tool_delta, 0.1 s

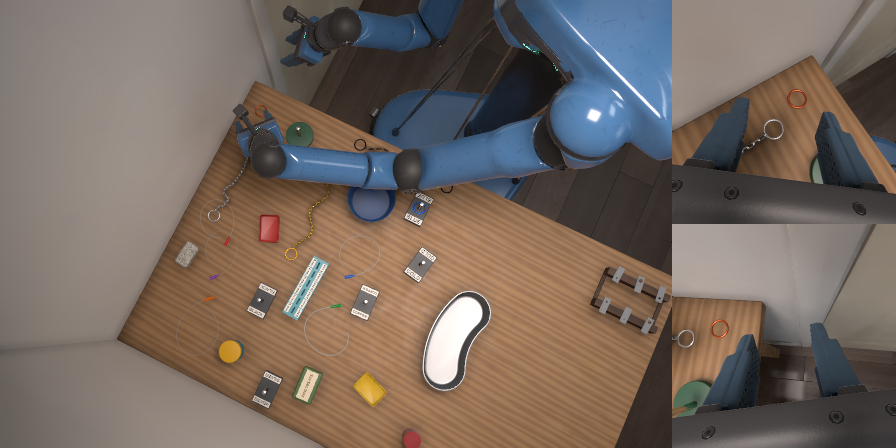R -126 1383 635, -58 80 13, 21 0 98, 46. L -212 1398 462, -26 75 61, 92 0 39, 60. Base. Camera 1526, -1 99 15, 100 1 0

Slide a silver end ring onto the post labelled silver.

R500500499500500500500 L500501500 B505498486
